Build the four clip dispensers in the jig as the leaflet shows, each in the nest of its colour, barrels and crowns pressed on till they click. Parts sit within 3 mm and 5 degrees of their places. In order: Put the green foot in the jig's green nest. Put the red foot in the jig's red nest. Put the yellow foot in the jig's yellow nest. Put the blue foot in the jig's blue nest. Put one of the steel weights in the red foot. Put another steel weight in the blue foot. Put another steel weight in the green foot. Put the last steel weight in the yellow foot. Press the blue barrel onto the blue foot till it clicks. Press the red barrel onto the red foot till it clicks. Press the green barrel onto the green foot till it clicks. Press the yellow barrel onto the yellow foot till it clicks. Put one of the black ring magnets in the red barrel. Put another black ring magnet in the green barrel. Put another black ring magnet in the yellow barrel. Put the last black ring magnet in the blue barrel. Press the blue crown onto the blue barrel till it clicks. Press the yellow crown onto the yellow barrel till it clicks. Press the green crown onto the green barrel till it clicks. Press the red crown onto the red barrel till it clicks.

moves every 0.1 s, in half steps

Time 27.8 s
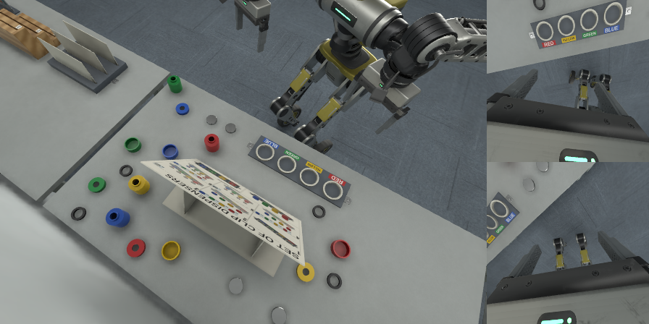C566 R508620411500600500445500583110e515578482 L581616337500600500445500583110e650574354

hold
hold
L503502496498502500500
L506506493496506499500
L508510489496510499500
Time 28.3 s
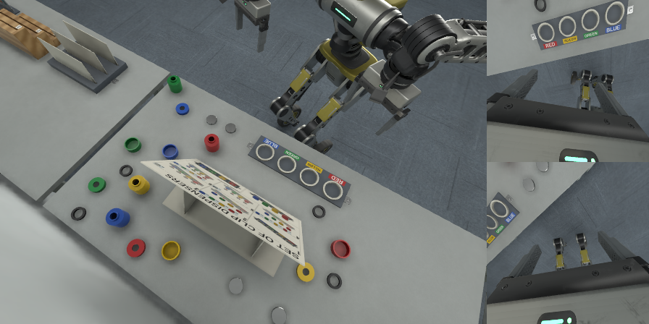C566 R508620411500600500445500583110e515578482 L582616336500600498448502585110e651574354

L511514486494514499500
L514520482492518498500e515506499
L519524479490522498500e518506502
L521524476487526495500e521512498
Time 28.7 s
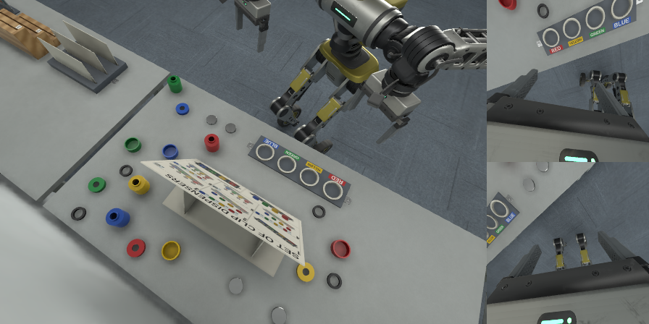C566 R508620411500600500445500583110e515578482 L585621332501600492461508592110e654576354

L522528474485532495500e521516496
L522534472485536493500e523518497
L524536472485540493500e526520495
L524538474484546490500e528522496
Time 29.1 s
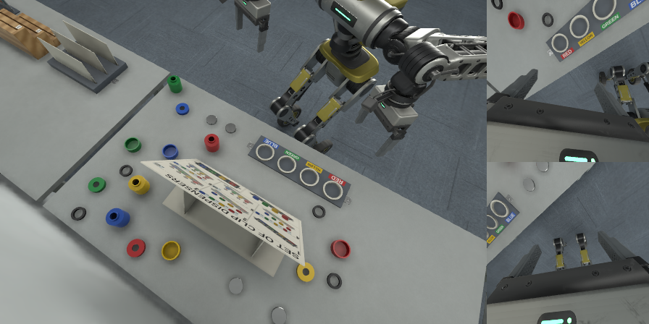C566 R508620411500600500445500583110e515578482 L590628326502598480489520597110e659580353

L521542476482552488500e528526496
L517544477482558488500e528530496
L512544480481562486500e528534494
L507544487479566485500e526536493
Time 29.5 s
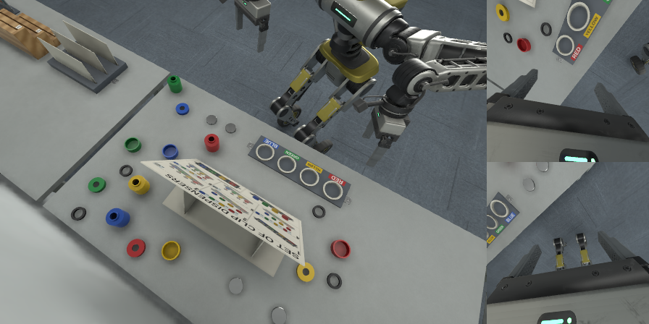C566 R508620411500600500445500583110e515578482 L594638321499594465534533588110e665586351

L500544492477572485500e526540493
L488544498475578484500
L472540504472584486500
L454532513465588491500
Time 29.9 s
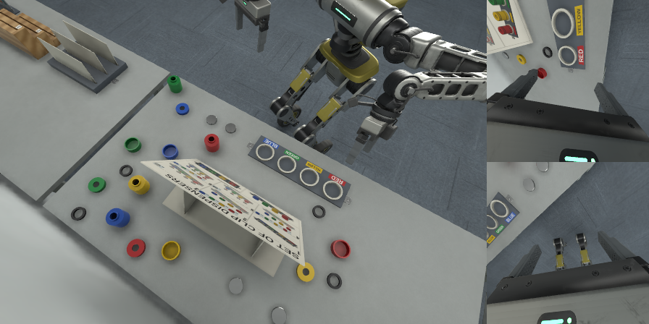C566 R508620411500600500445500583110e515578482 L590647321483586452580541545110e671596350

L430516522457592499500
L404492531450592512500e512566490
L383460539447588528500e508574489
L371426548446580544500e501570488
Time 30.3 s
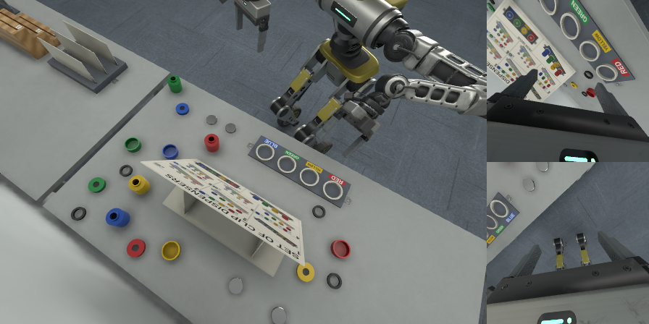C566 R508620411500600500445500583110e515578482 L568643329439560449578554470110e673610348

L373398561448570554500
L389382573453564560500
Re500500500 L408374587457562560500e476538487
L429374604455562558500e468530485
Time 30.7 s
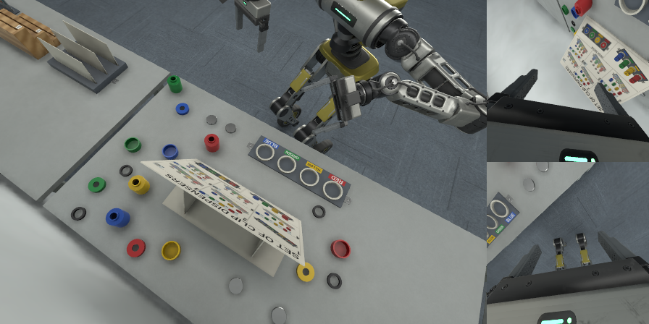C566 R508620411500600500445500583110e515578482 L546618346404512475528558423110e669623345

L446376628449566557500e461532483
L470396643448566550500e457528483
L492416654445566546500e455522482
L511438662442566543500
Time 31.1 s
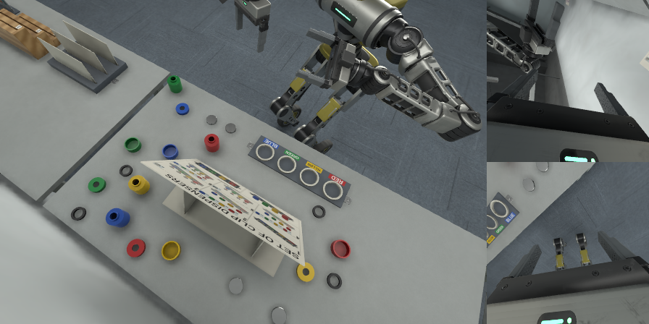C566 R508620411500600500445500583110e515578482 L541597378407476527468520407110e660628341

L525466661437566538500
L539496655434564533500e440498485
L551522646433562529500
L557550628431560524500
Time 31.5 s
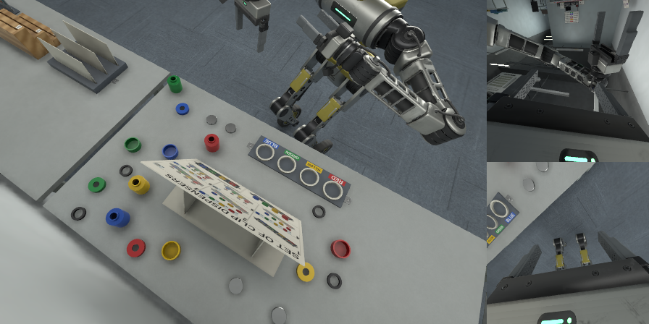C566 R508620411500600500445500583110e515578482 L549597408433480572434472431110e647629338

L557570606428556520500
L556586581427552515500e444470494
L554596556426548513500e447462497
L546602532426546511500e452462496
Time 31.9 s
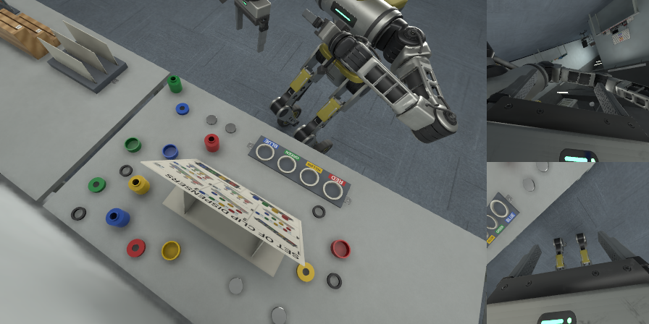C566 R508620411500600500445500583110e515578482 L563617428471526592423437494110e636623336

L539602508427542507500e451462500
L533598487429536506500e458458503
L525588468432530504500e464458505
L520578453432528502500e466456507
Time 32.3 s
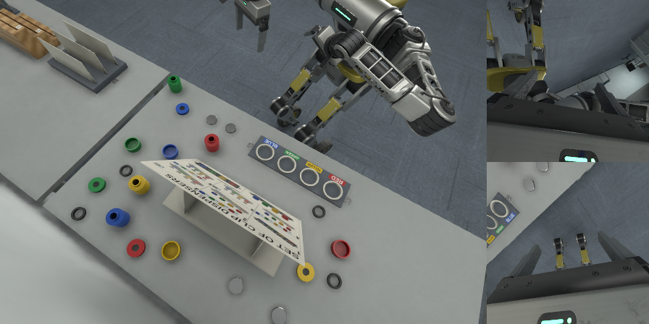C566 R508620411500600500445500584110e515578482 L569638424491569571431444546110e627615336

L512566443436524503500e469456510
L507552438440518502500
L503540435445514501500
L501528437449512499500e479466510
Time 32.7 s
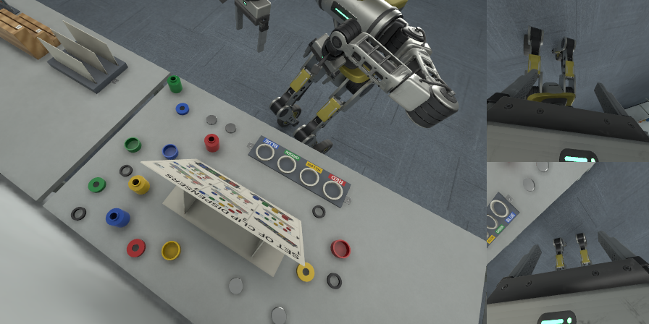C566 R508620411500600500445500583110e515578482 L570649410498593536439470574110e621607338

L500518441455510499500e483466511
L499512447461508500500e488470510
L498506453467506499500e490476508
L498502461474504499500e492480507
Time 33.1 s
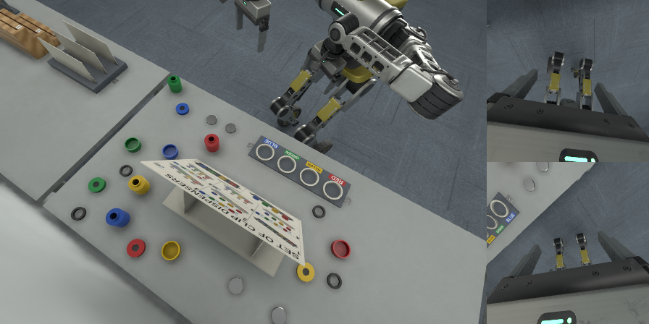C566 R508620411500600500445500583110e515578482 L570651399500600509444492582110e619601340

L498500471480504500500
L500500480485502501500
L500500490492502500500
L499500496496500499500
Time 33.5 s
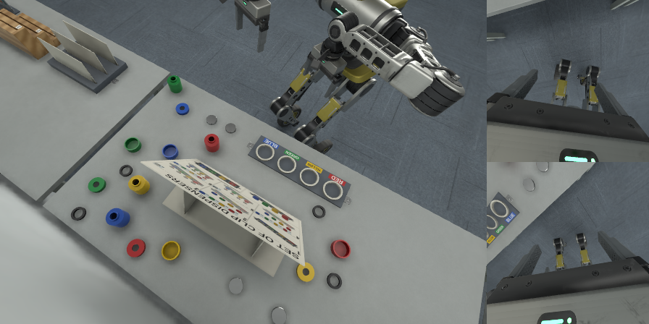C566 R508620411500600500445500583110e515578482 L570651395500600500445500584110e618599341

hold
hold
hold
R500494500 L502494500
R500480500e500482500 L502480500e502482500
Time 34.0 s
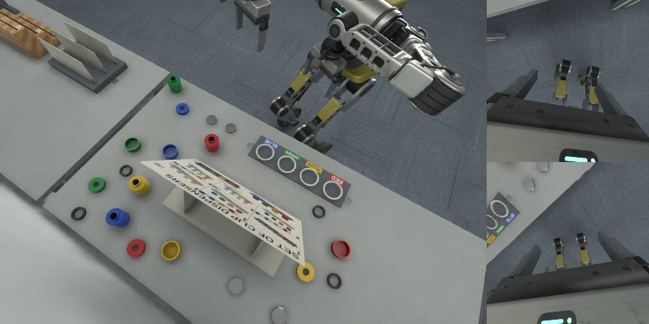C566 R508620411500600500445500584110e515578482 L570650395500600500445500583110e618598341

R500466500e500464500 L500466500e500464500
R500460500e500456500 L500460502e500456500
R500466500e498462500 L500466500e500464500
R500478500e498476500 L500478500e500478500
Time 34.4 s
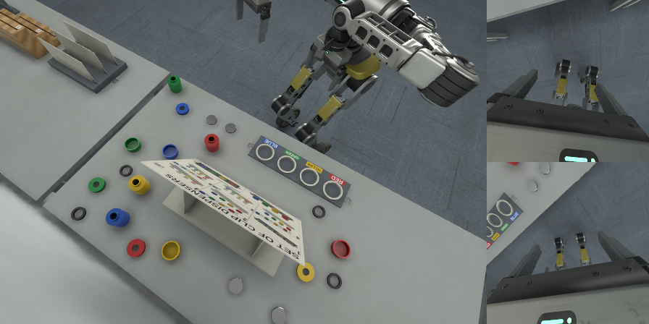C566 R508611411500600500445500583110e515570482 L570642395500600500445500583110e618590341

hold
hold
R500500500
hold
hold
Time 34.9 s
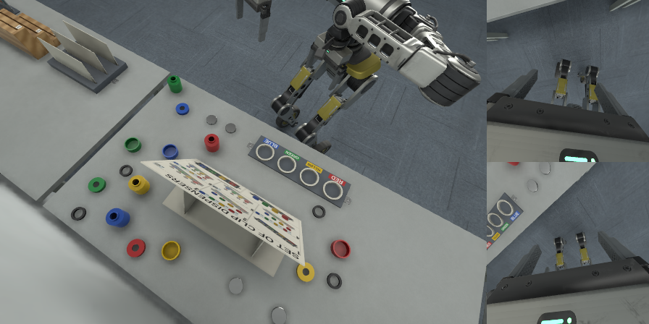C566 R508611411500600500445500583110e515569482 L570642395500600500445500583110e618589341

B503500501
B511500504
B524500508
B536500513
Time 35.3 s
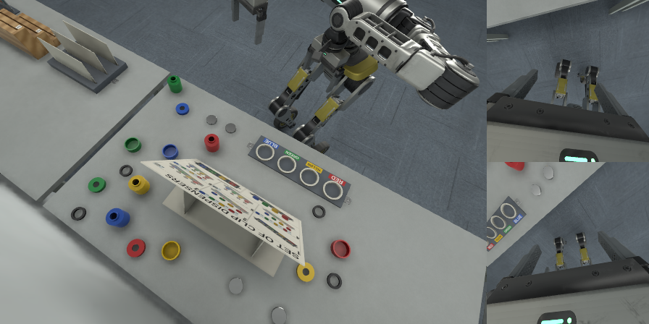C566 R505611408500600500444500583110e511569478 L567641392500600500444500583110e615589338

B547501516
B555501519
B560501521
B563501523
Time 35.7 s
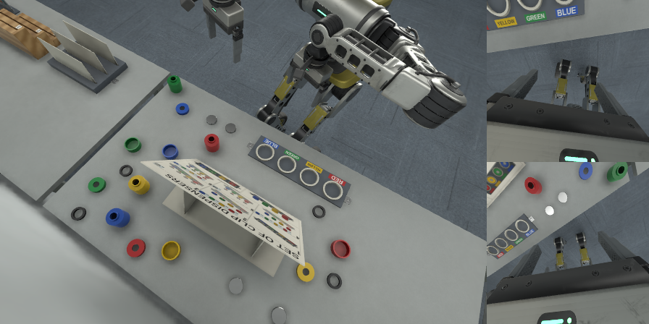C566 R487611385500600500439500579110e492569459 L550642374500600500439500579110e603589326

R500500498 B564502523
B562502522
B557501520
B549500517
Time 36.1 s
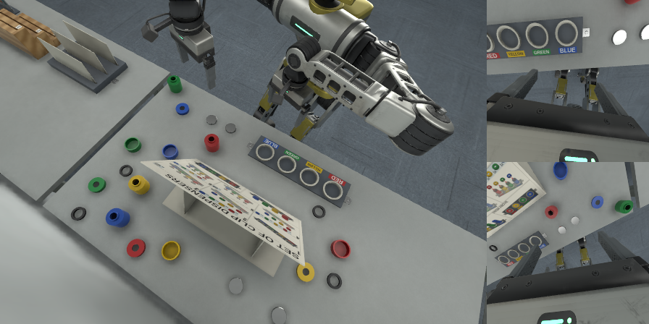C566 R472611364500600500434500575110e470569435 L536642357500600500434500575110e591589310

R501498504 B540500514
B529501511
B518501507
B507500504
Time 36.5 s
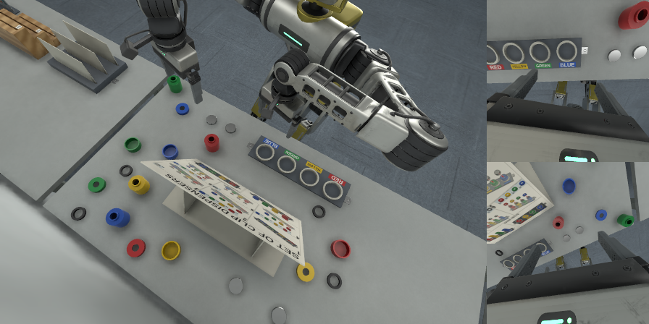C566 R464611351500600500432500573110e460569423 L528642346500600500432500573110e585589301

B502500509
B504500522
R501500496 B508500538
B512500551
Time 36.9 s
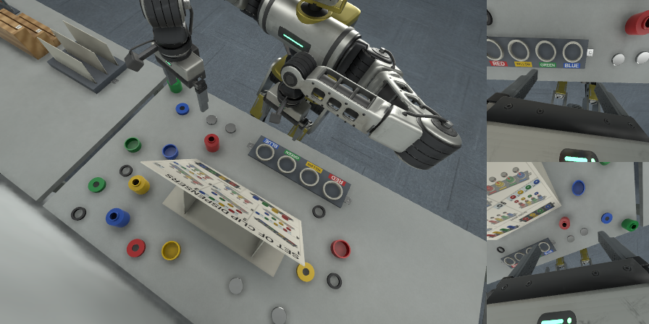C566 R468611345500600500427500569110e459569415 L532642343500600500427500568110e591589302

R500502498 L502500498 B515501560
B516501567
R502500498 B517501572
B517501573
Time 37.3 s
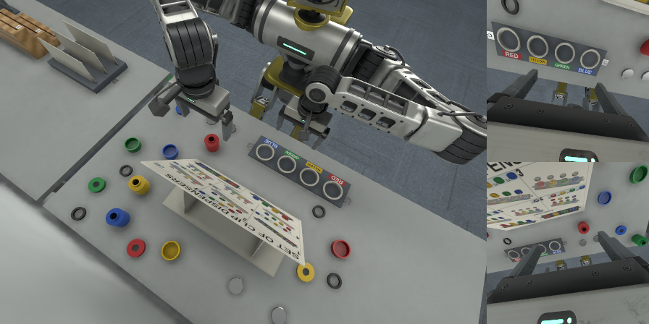C566 R483611320500600500414500550110e458569390 L546642333500600500414500550110e610589305

B516501571
B515501566
B513501558
B511500548
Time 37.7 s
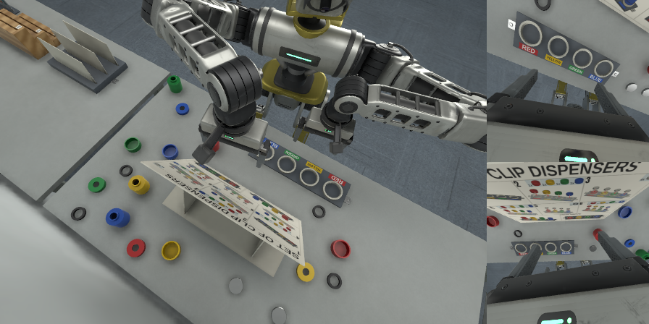C566 R499611302500600500406500533110e462569365 L559642327500600500406500533110e628589312

B508500535
R498500502 L498500502 B505500521
hold
R498500502 L498500500
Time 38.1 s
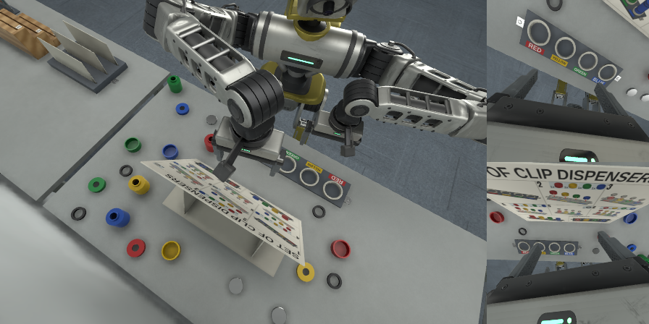C566 R504611298500600500404500528110e465569356 L562642326500600500404500528110e634589315

R498500502
hold
hold
R483512515500502500464 L507510475500494500464
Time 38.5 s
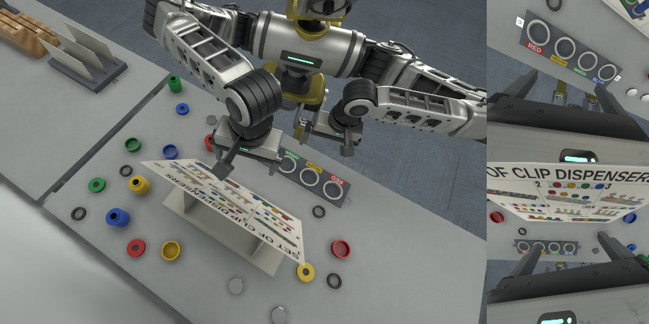C566 R504611298500600500404500528110e464569357 L562642325500600500404500528104e633589315

R462526533500504500500 L515522448500488500500
R445538548500506500500 L522534423500484500500
R437544556500508500500 L526540407500480500500
R432546559500508500500 L529544402500478500500
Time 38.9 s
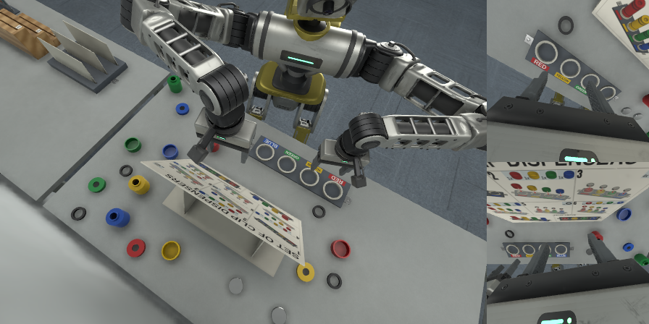C566 R492620309500600499406500533074e451572365 L567649308500600501401500515074e638595316

R430548559500508500500e432520561 L527544399498478500500e512522502
R427548556502508500500e438524562 L529544400498478500500e504516499
R425548554502508500500e442530563 L529542400498478500500
R424550549502508500500e446534564 L527542399500478500500
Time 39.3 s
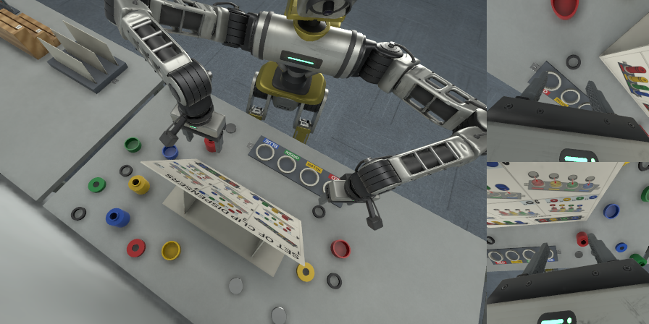C566 R476630321500600500408500539074e436577379 L573659286500600501400500498074e639600316

R423550545500508500500 L527542399498478500500
R421550543500508500500 L527544399498478500500
R420550542502508500500 L527542401498478500500
R418548540502508500500 L522536415498482502500
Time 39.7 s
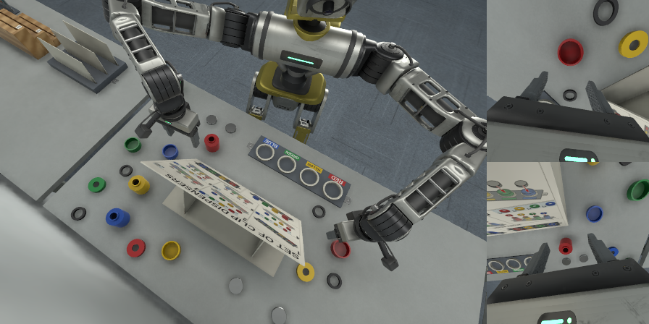C566 R459641330500600500410500544074e426587393 L579668265500600501402500482074e634605312

R416550538502508500500 L516526434498486502500
R415548535500508500500 L509516459498490500500
R416550531500508500500e486536556 L502508480
R414548529500508500500 L500502492
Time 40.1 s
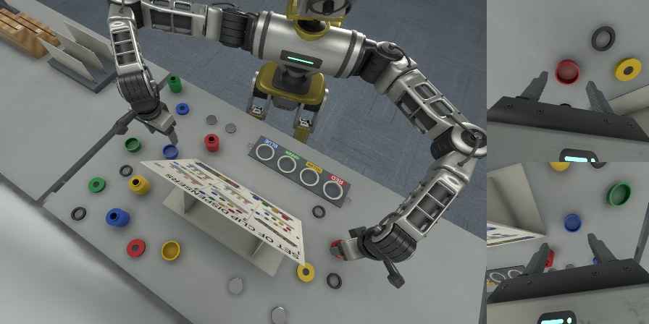C566 R442651337501600500413501549074e422597406 L581671258500600500403500476074e630607310

R413548525500508502500
R412550522500508502500 L500500500
R410548518500508502500
R411548516500508500500
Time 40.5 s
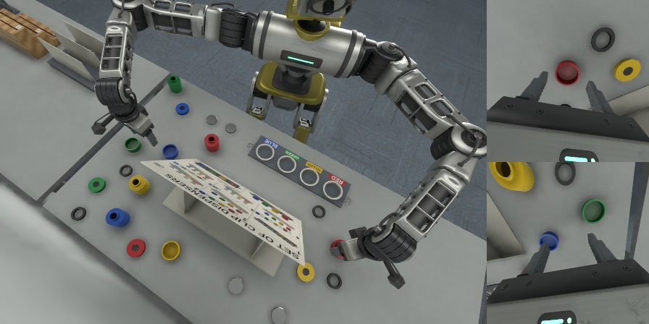C566 R421663342500600500416500555074e421603414 L581671257500600500403500476074e630607310

R413546514500508500500
R424540511502508502500
R441530508500506502500
R464518505
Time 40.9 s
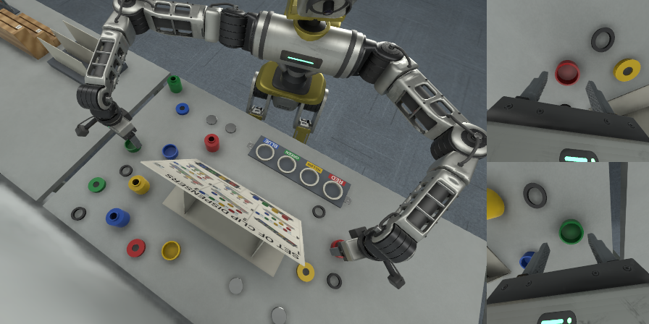C566 R406671345500600500419500559074e420606415 L581671257500600500403500476074e630607310

R481508504
R492502500
hold
hold
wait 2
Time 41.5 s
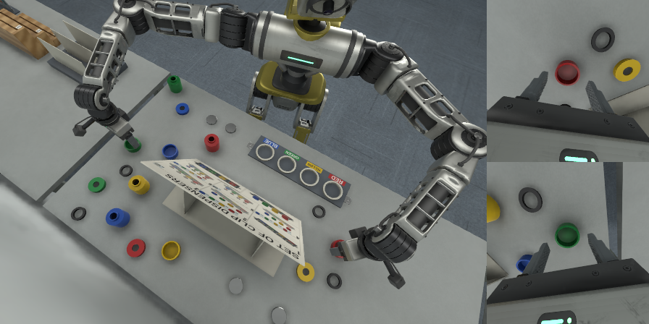C566 R404671345500600500419500559074e420606415 L581671257500600500403500476074e630607310

R502516498
R504532499502502500500
R502538500
R500532500500500500500
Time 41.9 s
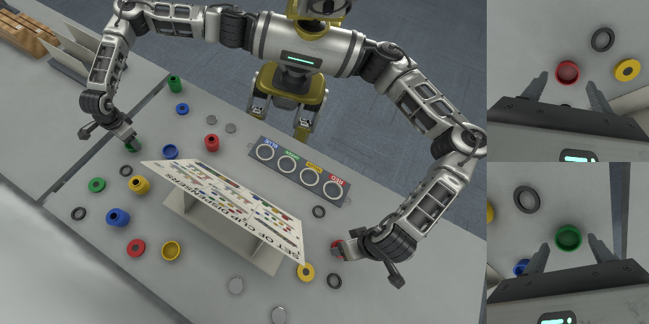C566 R405677345500600501419499559074e420607413 L581671257500600500403500476074e630607310

R500522500
R500512500
R500504500
hold
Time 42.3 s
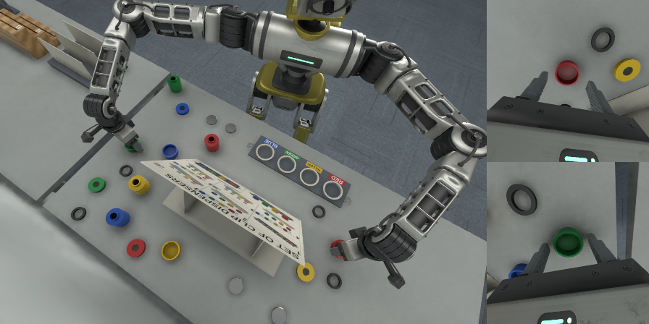C566 R405680345500600500419500559074e420607413 L581671257500600500403500476074e630607310

R500500500500500500460
R500500500500500500460
R500500500500500500460
R500500500500500500490
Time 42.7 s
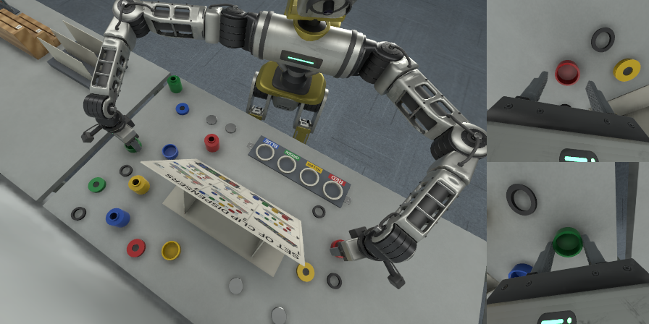C566 R405680345500600500419500559052e420607413 L581671257500600500403500476074e630607310

R500494500500500500490
R502472500500496500490
R508446500500494500500
R529428496500488500500
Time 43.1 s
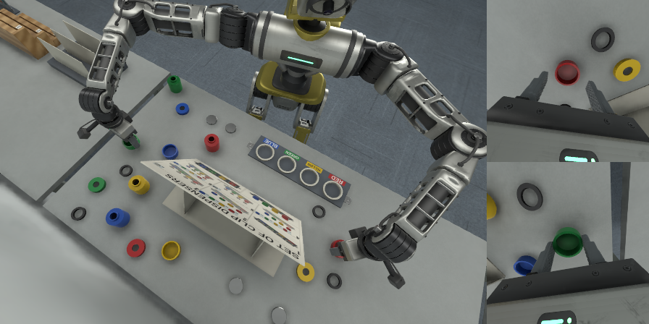C566 R406672345500600500417500556052e420607414 L581671257500600500403500476074e630607310

R553422493500484500500
R578440490500482500500
R597464488500484498500
R605484487502482498500
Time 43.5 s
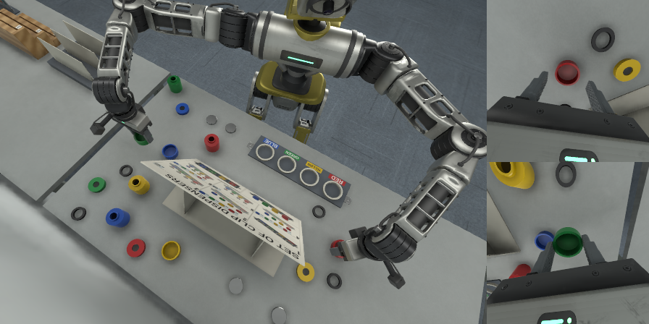C566 R424661342500600500411500545052e420605415 L581671257500600500403500476074e630607310

R609494488502482498500e501478476
R609500488500482498500
R609498486498482498500
R609500486500482498500
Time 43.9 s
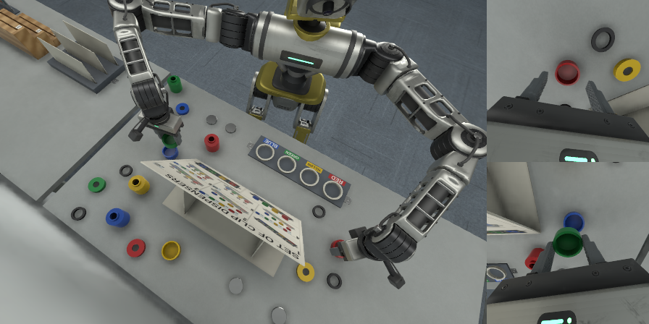C566 R448660340500600500405500532052e421601408 L581671257500600500403500476074e630607310

R609502486500484500500
R609500486500482500500
R609500488500482498500e522470423
R607500486498482498500e529468420
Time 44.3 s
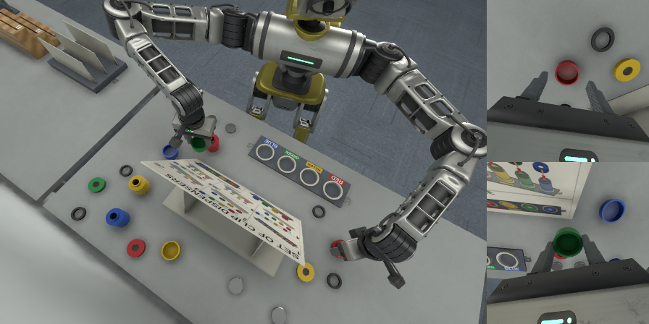C566 R468660337499600501402499521052e424595392 L581671257500600500403500476074e630607310

R607500486498482498500
R609500486500482498500
R609500488500482498500
R609500486500484498500e563476413
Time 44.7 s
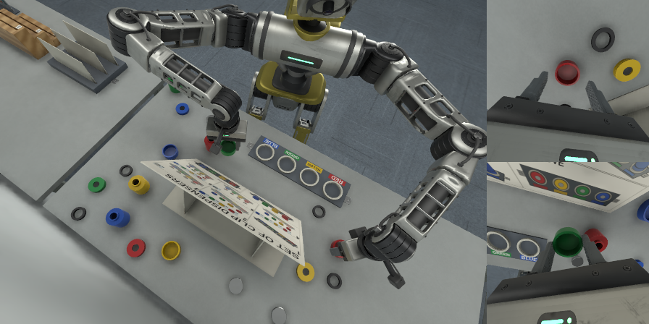C566 R495660334500600501400500506052e434590373 L581671257500600500403500476074e630607310

R609500486500484500500
R609500486498482500500
R607500488498482498500
R607500486500482498500
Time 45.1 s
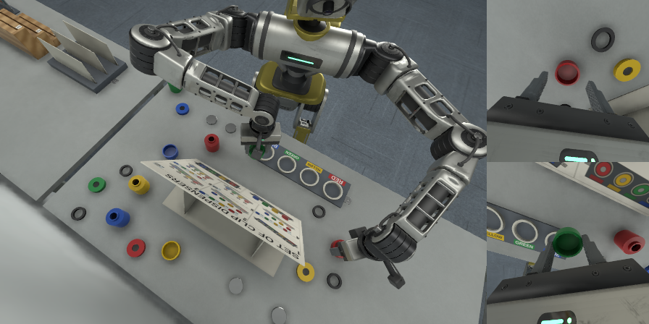C566 R518660331500600500400500493052e450587355 L581671257500600500403500476074e630607310

R607504486500482500500e592498440
R607514488500482500500e595504447
R601524489498482498500e589516455
R573538491498486498500
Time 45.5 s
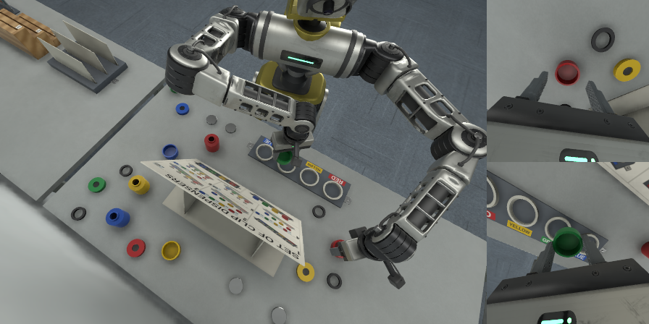C566 R541664328500600501402500480052e471589343 L581671257500600500403500476074e630607310

R544544493500490500500
R521536496
R506520499
R500508500
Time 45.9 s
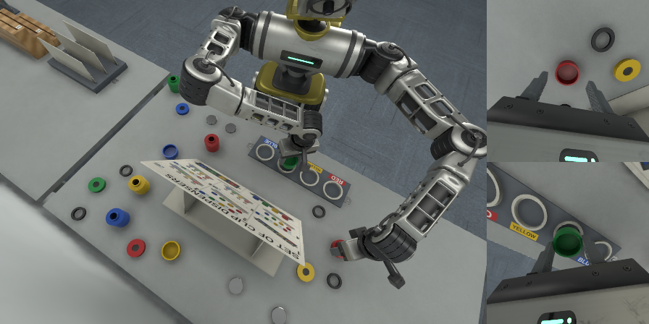C566 R545671328500600501403500477052e478593340 L581671257500600500403500476074e630607310

hold
hold
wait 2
R498512502498498498500 L502516500
R495524503 L502532498
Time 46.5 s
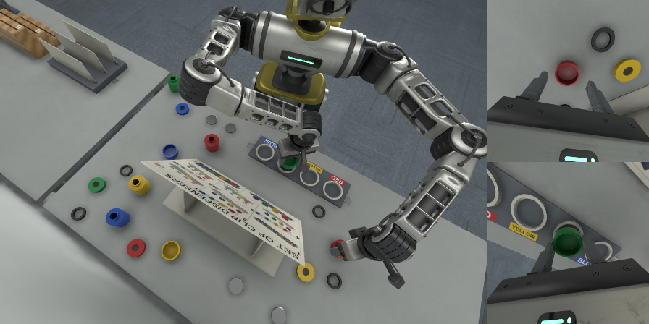C566 R545672328500600500403500476052e477594340 L581672257500600500403500476074e630608310

R497528504 L502538498
R500522500 L500530500500500502500
R500518500 L500522500
R500514500 L500512500
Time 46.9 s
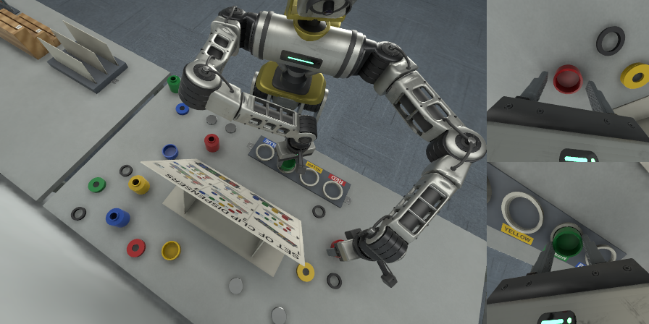C566 R544677328501600500403501476052e477597339 L582679257499600500403499476074e629611310

R500510500
R500508498 L500502500
hold
hold
